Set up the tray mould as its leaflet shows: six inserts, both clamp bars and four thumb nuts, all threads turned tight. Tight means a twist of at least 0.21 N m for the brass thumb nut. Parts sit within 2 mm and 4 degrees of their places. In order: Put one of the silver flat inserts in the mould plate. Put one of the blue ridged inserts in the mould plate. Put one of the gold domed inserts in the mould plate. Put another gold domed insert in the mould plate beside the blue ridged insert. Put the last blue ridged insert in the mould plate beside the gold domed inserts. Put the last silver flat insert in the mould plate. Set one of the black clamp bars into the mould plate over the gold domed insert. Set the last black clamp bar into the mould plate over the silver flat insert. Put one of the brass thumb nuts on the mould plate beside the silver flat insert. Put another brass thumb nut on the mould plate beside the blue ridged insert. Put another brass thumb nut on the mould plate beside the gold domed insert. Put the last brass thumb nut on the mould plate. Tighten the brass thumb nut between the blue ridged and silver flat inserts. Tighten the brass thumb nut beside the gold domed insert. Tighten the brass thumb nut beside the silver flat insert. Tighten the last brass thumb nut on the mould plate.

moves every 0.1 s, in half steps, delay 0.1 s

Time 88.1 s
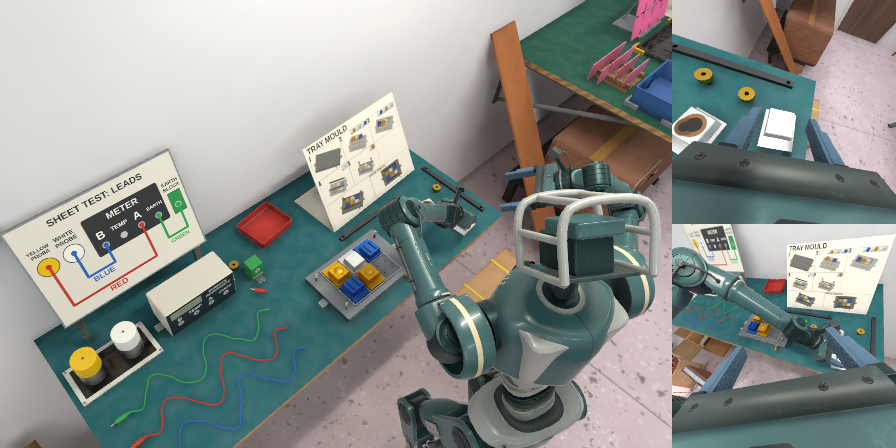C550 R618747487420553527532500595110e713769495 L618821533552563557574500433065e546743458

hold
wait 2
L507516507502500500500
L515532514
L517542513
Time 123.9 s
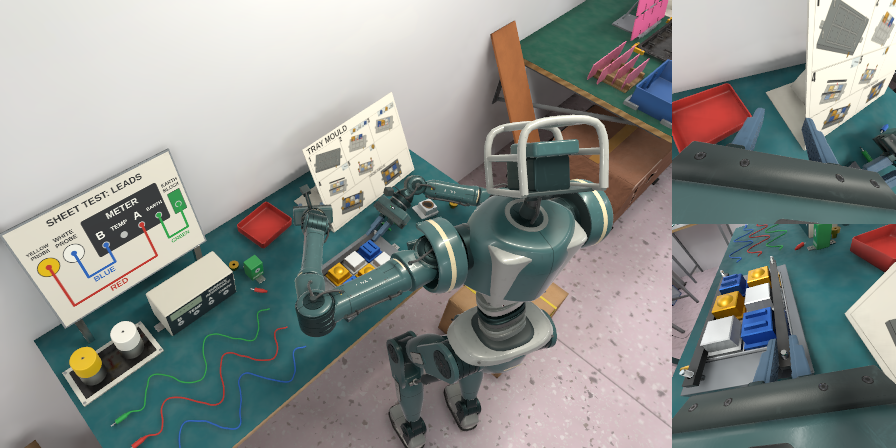C550 R539829512437551441432500573016e648808534 L490805522492557582600500509054e497762403

hold
R500502500500498498500
R500500500
hold
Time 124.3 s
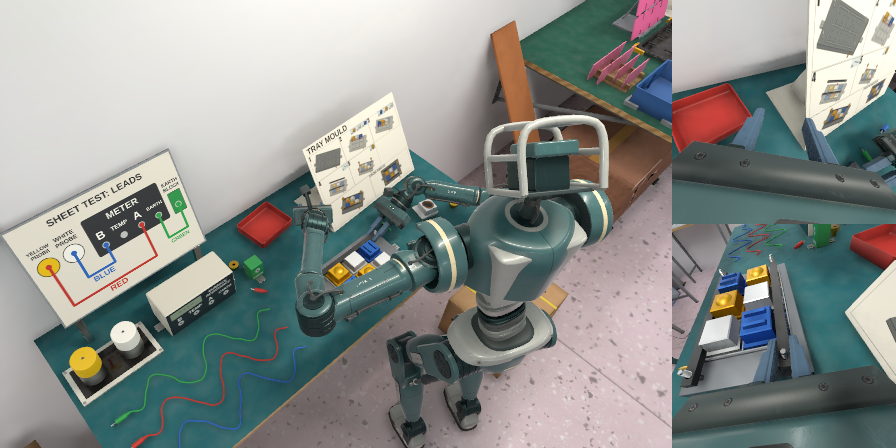C550 R539830512437551442432501574016e648808534 L490805522492557582600500509054e497762403

R500500500502500500500
hold
hold
R500500500500500500510
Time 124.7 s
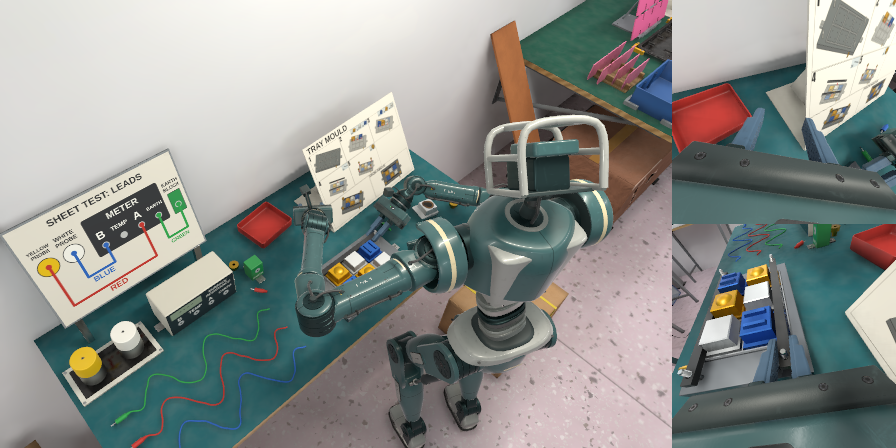C550 R539830512437551442432500574016e648808534 L490805522492557582600500509054e497762403

R500500500500500500508
hold
hold
R500492500
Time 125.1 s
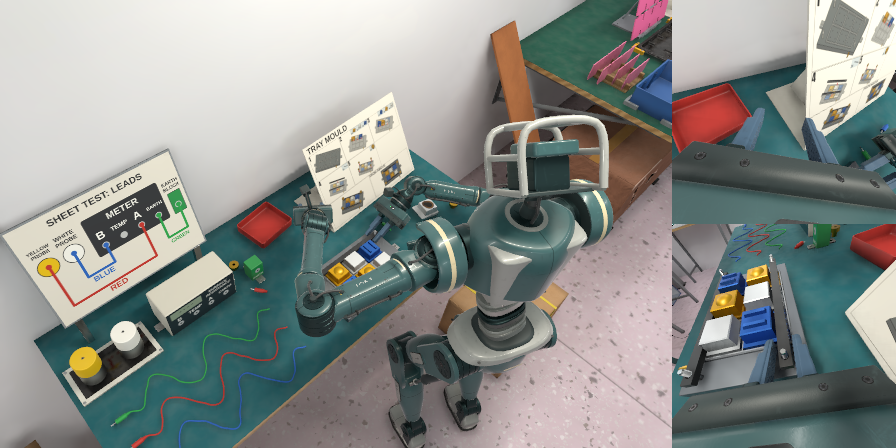C550 R539830512437551442432500574024e648809534 L490805522492557582600500509054e497762403

R500474500
R503456504502502498500
R514446508502504498500
R534450518500506498500
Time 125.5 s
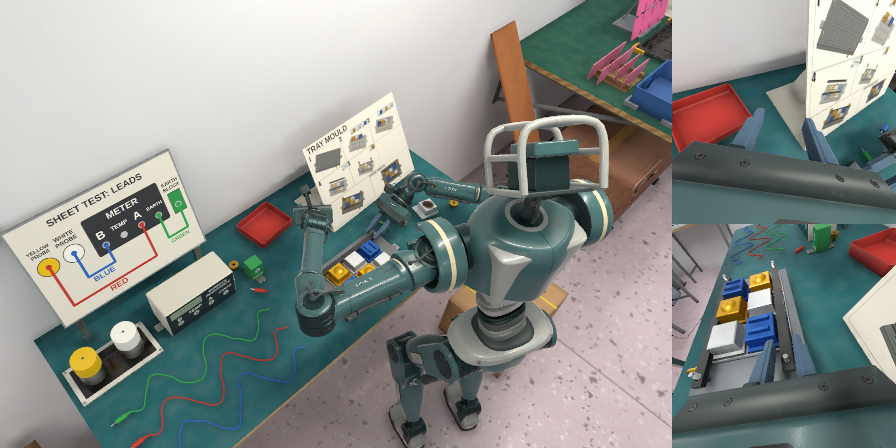C550 R539824513437552442433500574024e648806536 L490805522492557582600500509054e497762403

R561468536500510498500
R582486548502512498500e585506519
R590494551504514497500e594506514
R590494551501514496500
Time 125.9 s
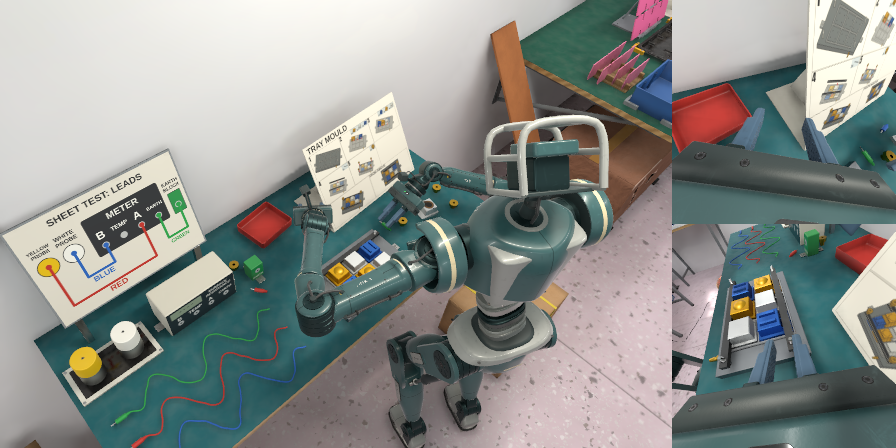C550 R551817519434554447438500578024e660805541 L490805522492557582600500509054e497762403

R588496551501514496500
R588500549501514496500
R586502548501514496500
R584502548501512496500
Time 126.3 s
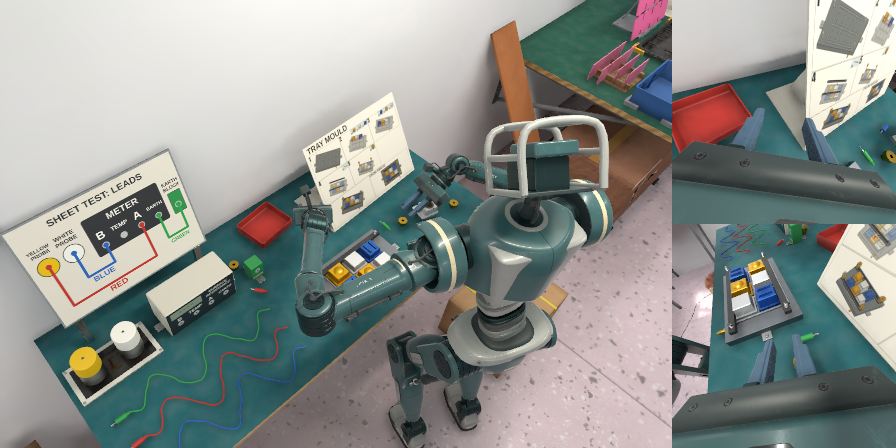C550 R570816530430557456447500585024e680804542 L490805522492557582600500509054e497762403

R582506548501512496500
R581508546501512496500
R579508545504512497500
R577508545504512497500
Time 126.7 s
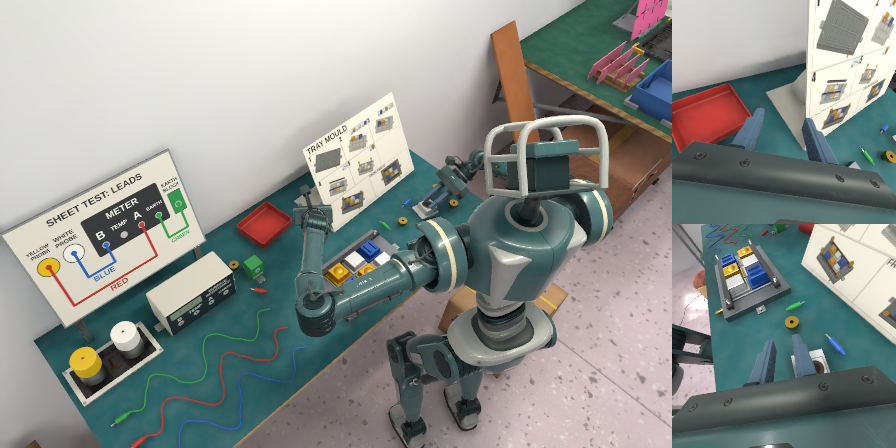C550 R588817540428559464455501590024e698801540 L490805522492557582600500509054e497762403

R577510545501514496500
R575512544499512496500
R574512542501512496500
R570512540501512496500
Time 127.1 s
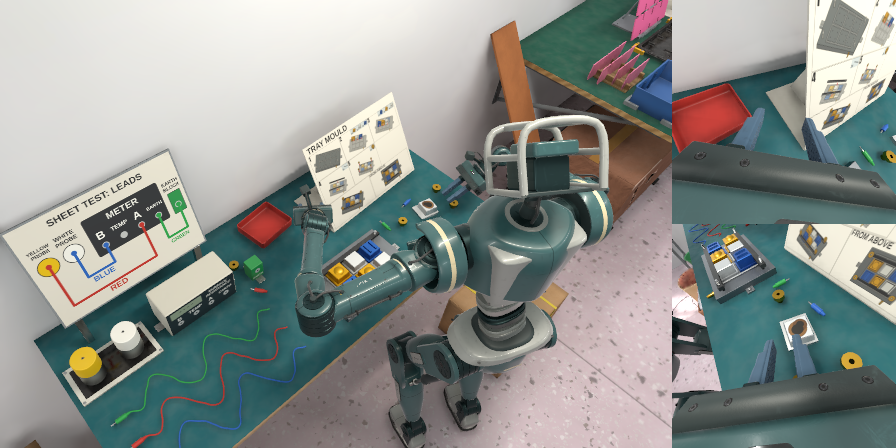C550 R605819549426561471464500593024e713796534 L490805522492557582600500509054e497762403

R557510533502510498500
R539508524500506498500
R518504511
hold
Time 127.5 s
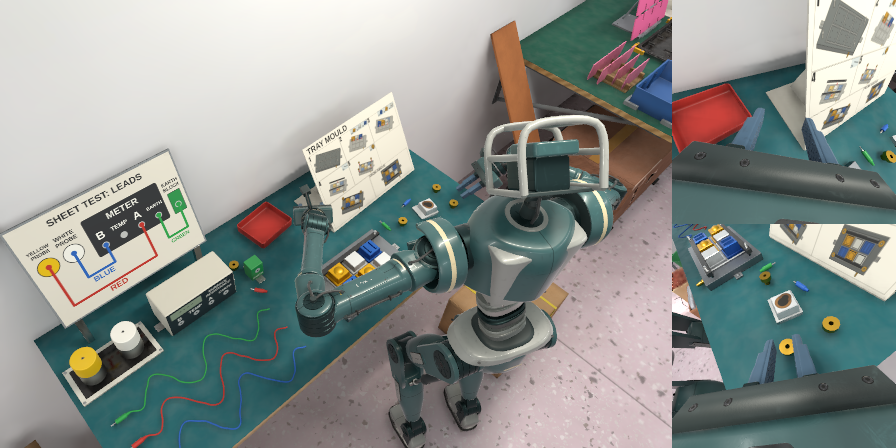C550 R617821556426563477471500596024e722792530 L490805522492557582600500509054e497762403

R500500500
hold
R496506499502500500522
R487522494
R478538490
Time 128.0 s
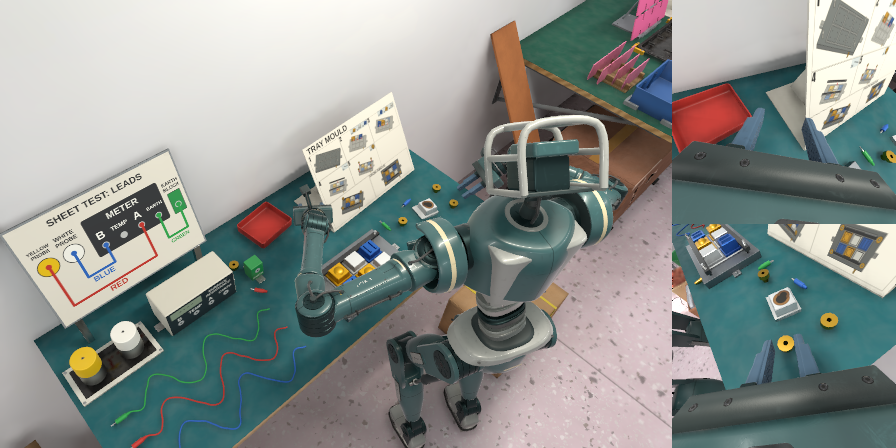C550 R617822556426564478471499596032e722792530 L490805522492557582600500509054e497762403

R476544490
R480544491
R484540493
R489530494
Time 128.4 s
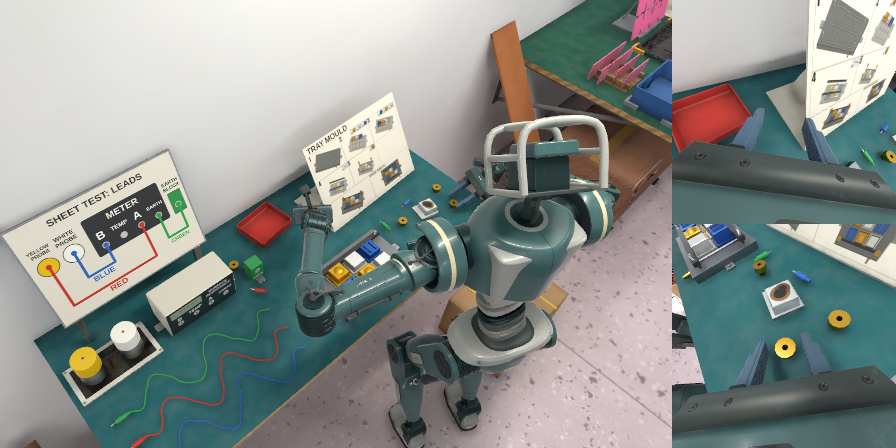C550 R612831555426563478471500596046e718797530 L490805522492557582600500509054e497762403

R494514499
hold
hold
R500500500500500502460
R500500500500500502460
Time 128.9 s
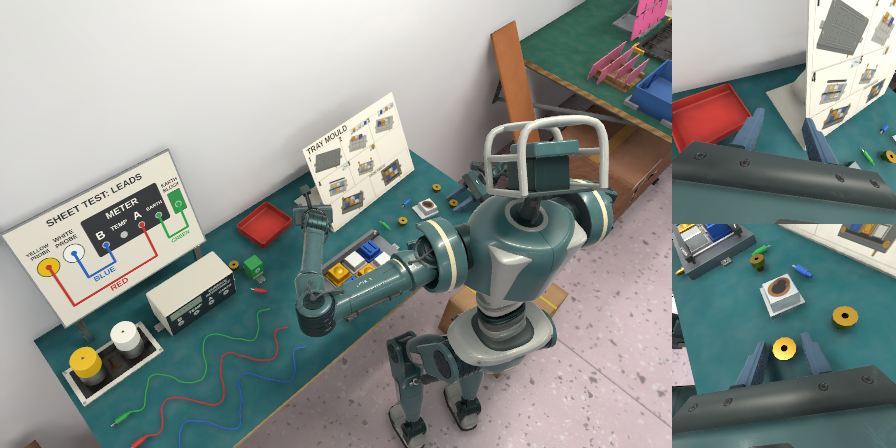C550 R611834554426563478471500596046e717798529 L490805522492557582600500509054e497762403

R502500500500500500460
hold
hold
hold
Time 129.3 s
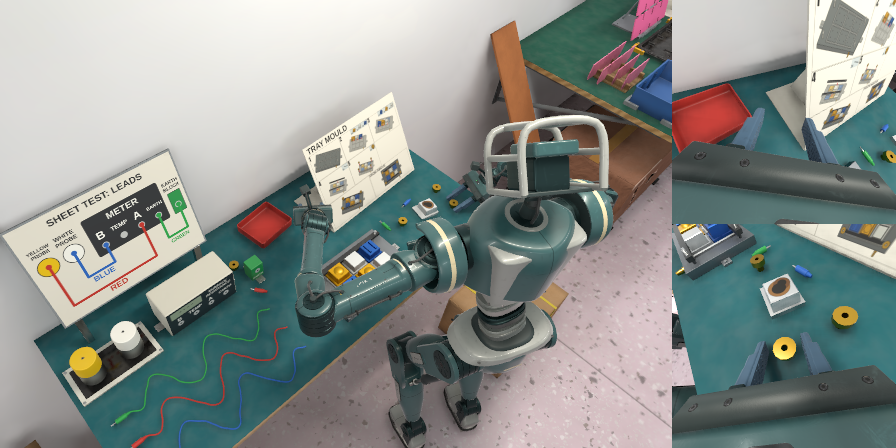C550 R611834554426563478471499596041e717798529 L490805522492557582600500509054e497762403

R500500500500500500463
hold
R500500500
R500484500
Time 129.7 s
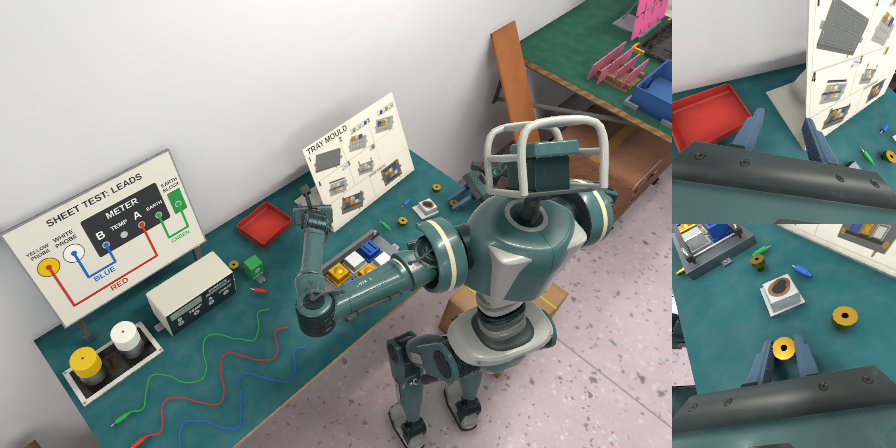C550 R611834554426563478471499596027e717798529 L490805522492557582600500509054e497762403

R500464500
R498446498
R493438495500498500500
R481440475498492500500
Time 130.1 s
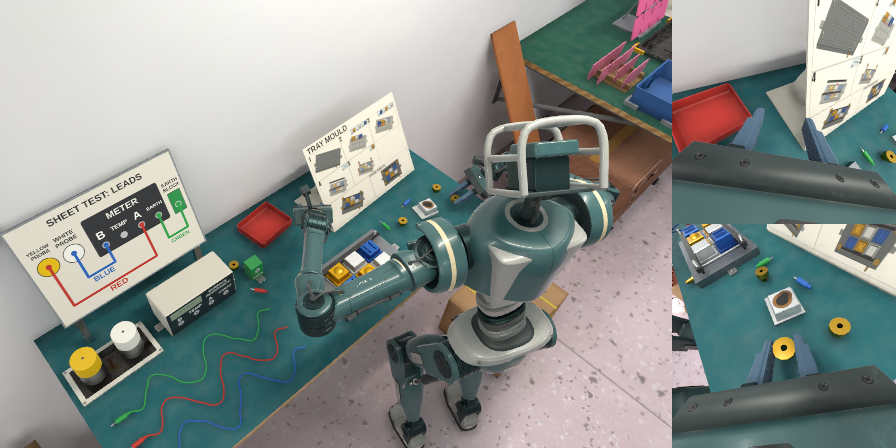C550 R611826554426563478471499596027e718796530 L490805522492557582600500509054e497762403

R465446451498488500500
R451460430500484500500
R441470417500480502500
R438478414500480502500
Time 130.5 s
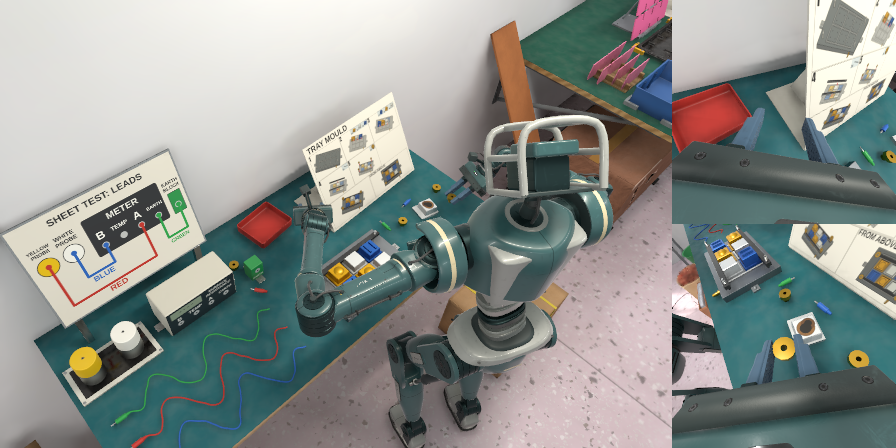C550 R603816542429563471462500592027e713795535 L490805522492557582600500509054e497762403

R437484412500480500500
R437486412500478500500
R437488410498478500500
R439494411500478500500
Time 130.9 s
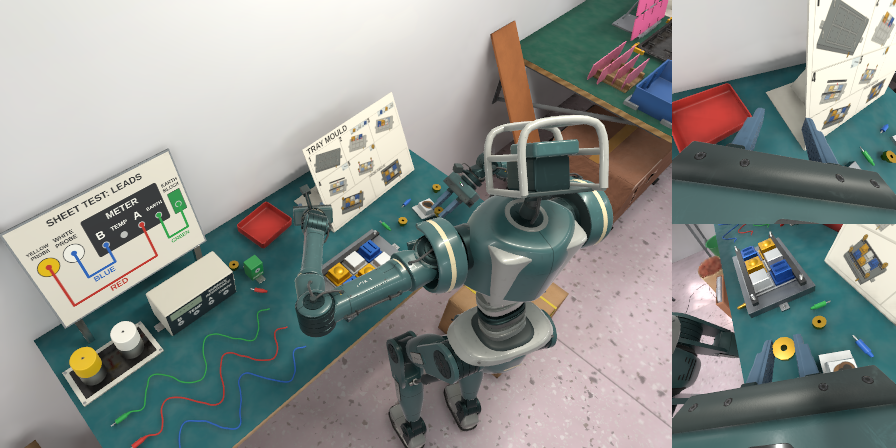C550 R589813524434563460448500585027e699800540 L490805522492557582600500509054e497762403

R439496411500480502500
R442500415500480502500
R447504420500482500500
R459512440500486500500
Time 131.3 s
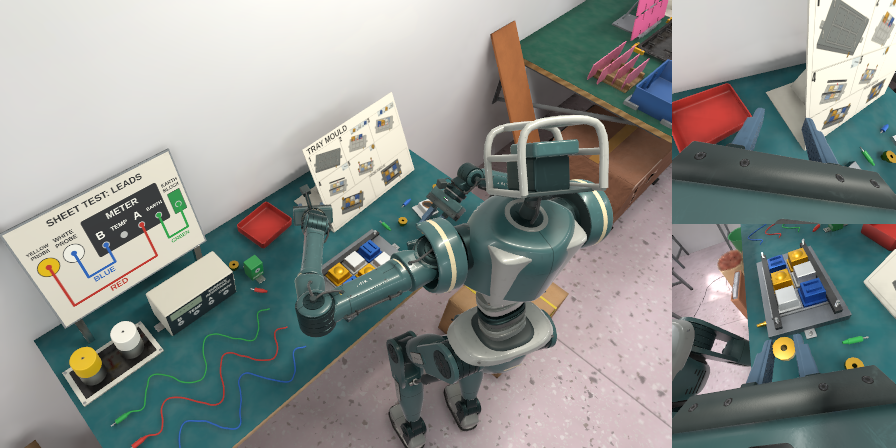C550 R577813505440563450436499576027e681804542 L490805522492557582600500509054e497762403

R473520462500492500500
R489516482498496500500
R497508494
hold
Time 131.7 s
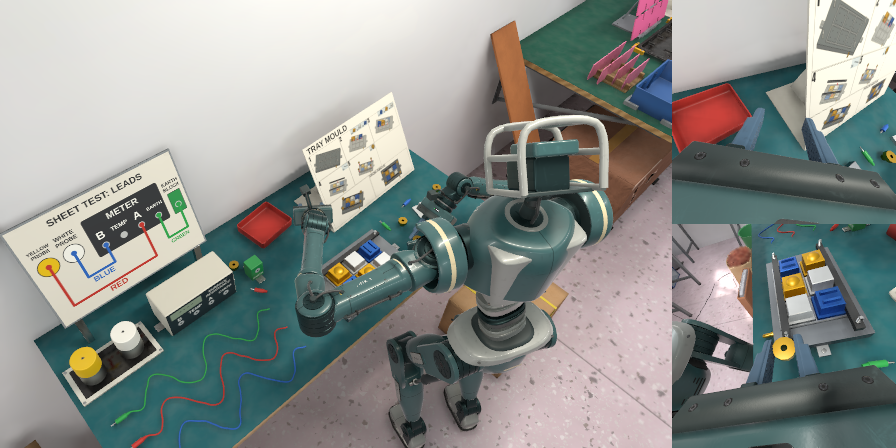C550 R571816498443563446431500573027e672807541 L490805522492557582600500509054e497762403

hold
R490502492
R480508481
R475512476
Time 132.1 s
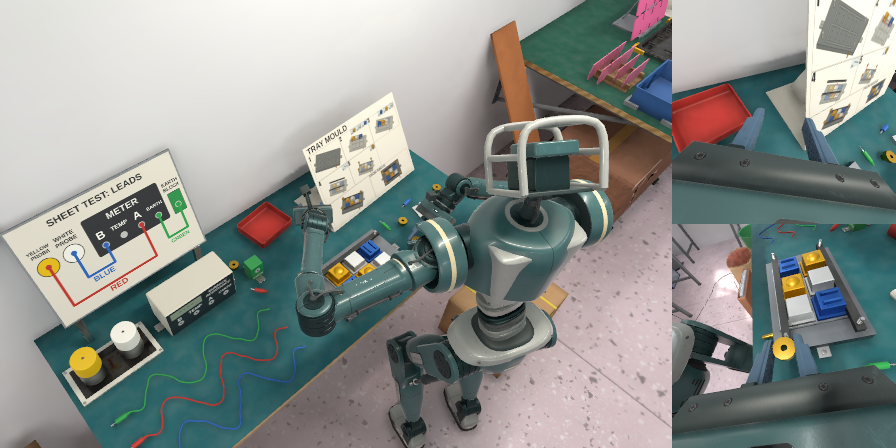C550 R570816497443563446431500573027e671807540 L490805522492557582600500509054e497762403

R473512474
R473510476500500502500
R478510480
R488510488
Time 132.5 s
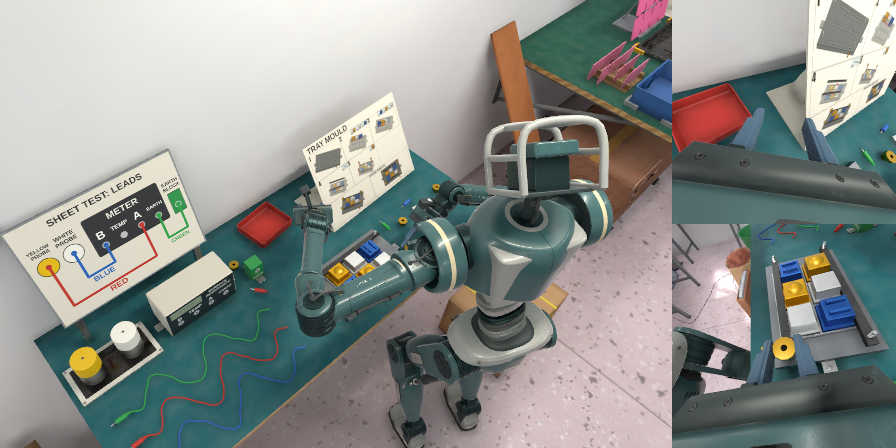C550 R565819492443562446431500573027e665809539 L490805522492557582600500509054e497762403

R497512496
R502512500
R500512502
R500512500
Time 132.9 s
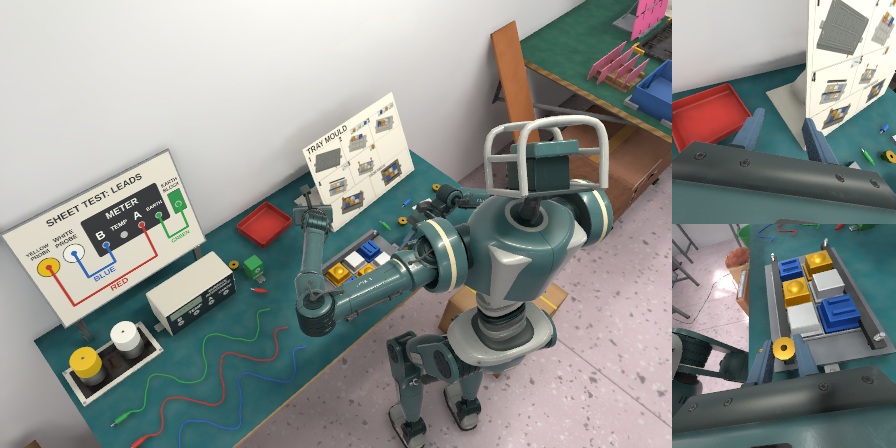C550 R564821491443562446431500573027e664810537 L490805522492557582600500509054e497762403

R500516500
R500516500502500498500
hold
hold
R500504500502500498500
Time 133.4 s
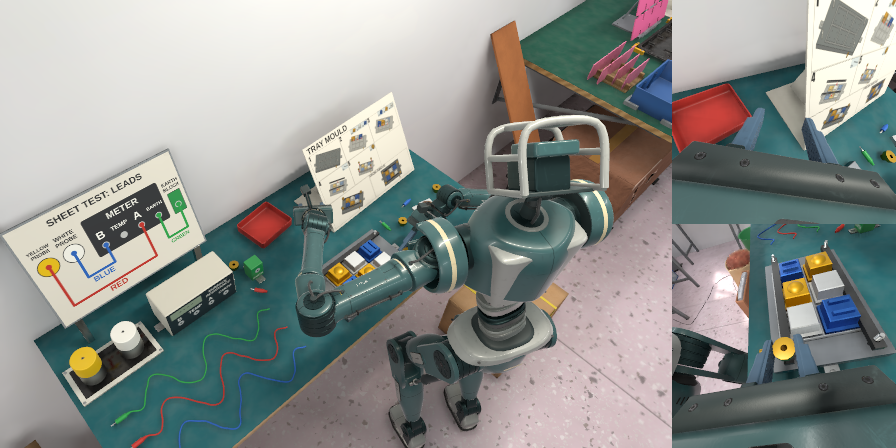C550 R564821491442561446431499573027e665810537 L490805522492557582600500509054e497762403

R500494500502500500500
R500494500504500499500
R500494500504500497500
R500500500
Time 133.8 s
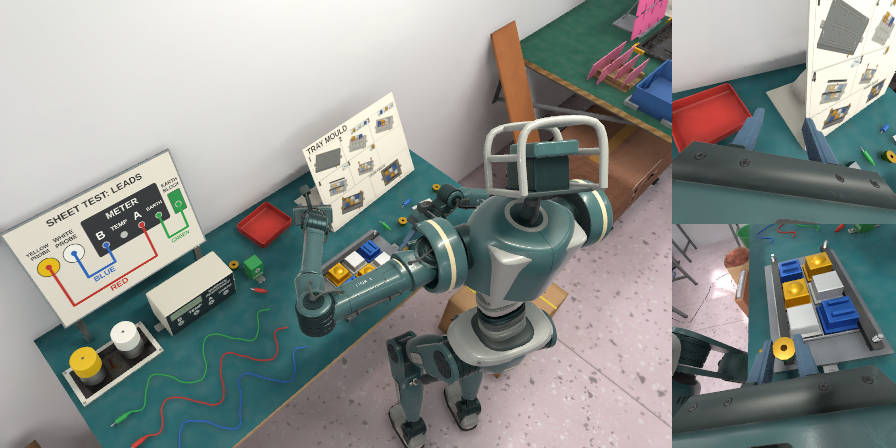C550 R564821491442563447431498573027e664810537 L490805522492557582600500509054e497762403

R498502500
R500506500
R500508498
R500510500
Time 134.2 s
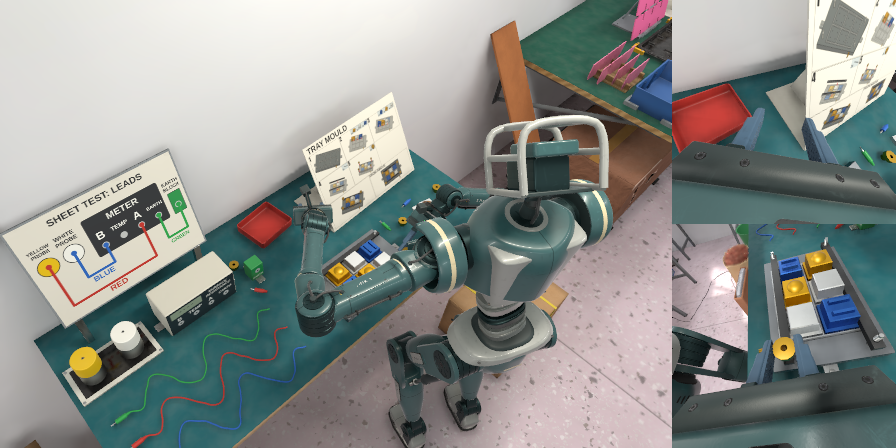C550 R564821491443563448431498573027e664810538 L490805522492557582600500509054e497762403

R500510500
R502510500
R502508500
R502506500
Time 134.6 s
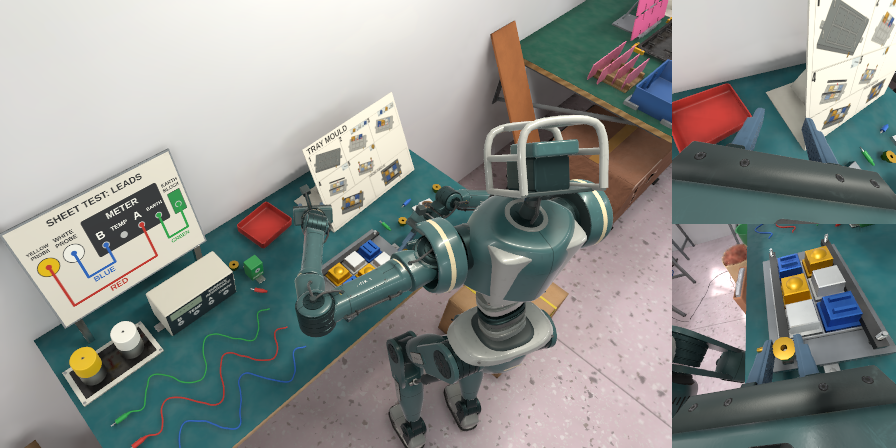C550 R563823491443563448432498573027e664811537 L490805522492557582600500509054e497762403

hold
hold
R500500500500500500500
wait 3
R500500500500500500514
hold
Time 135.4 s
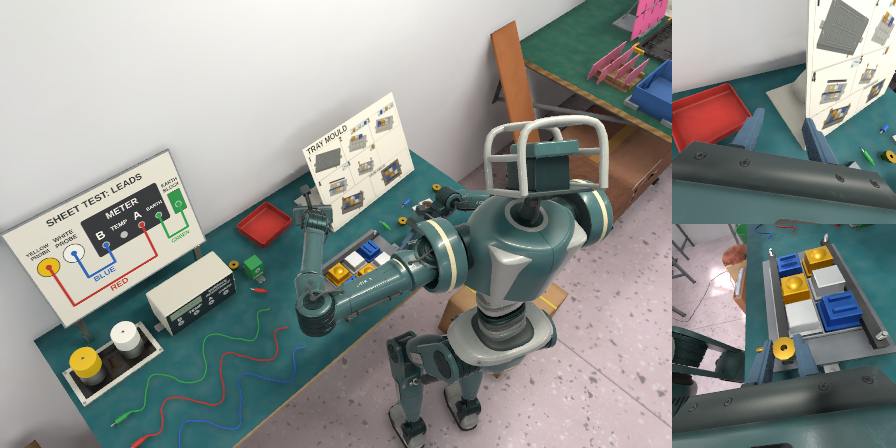C550 R563823491443563448432498573028e664811537 L490805522492557582600500509054e497762403

hold
hold
R500492500
R500474500
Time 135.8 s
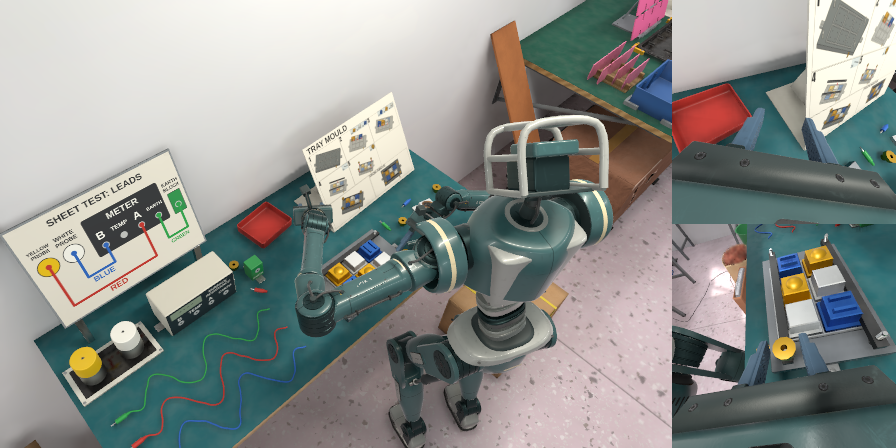C550 R563823491443563448432498573041e664811537 L490805522492557582600500509054e497762403

R501456506500504500500
R503450516500512500500
R505460530500520500500
R508480543500528500500
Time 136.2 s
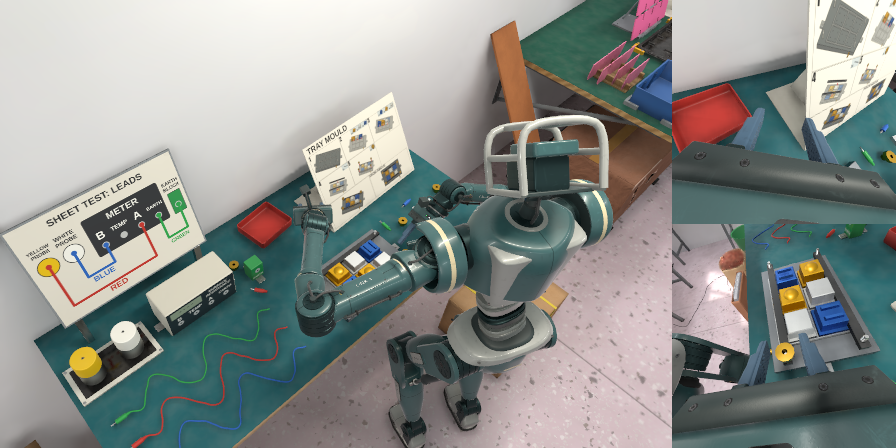C550 R564815493440563451436498577041e663808539 L490805522492557582600500509054e497762403

R509498551500536500500
R510508555500538500500
R510510555500538500500
R510512555498538500500
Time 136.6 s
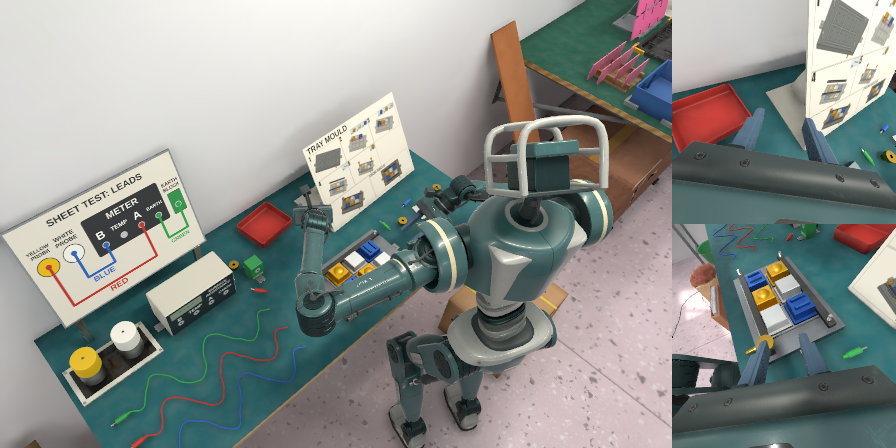C550 R566814504429563468458498591041e670808540 L490805522492557582600500509054e497762403

R510512555498538500500
R512514557500538500500
R514514556500538500500
R512516555500538500500
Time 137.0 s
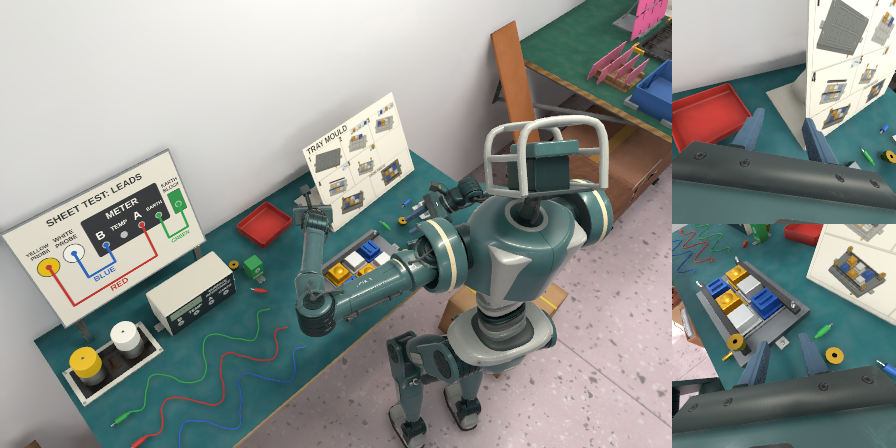C550 R568817516423563489485499599041e677811537 L490805522492557582600500509054e497762403

R512518555500538500500
R514518554500538500500
R513516550500534502500
R511512539500526502500
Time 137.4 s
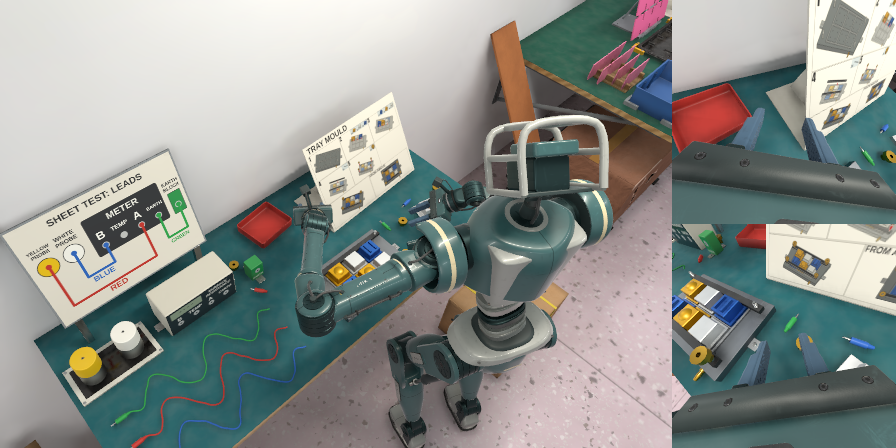C550 R571821528423563510512500599041e682815532 L490805522492557582600500509054e497762403

R507508525500518500500
R504504511
hold
R500500500
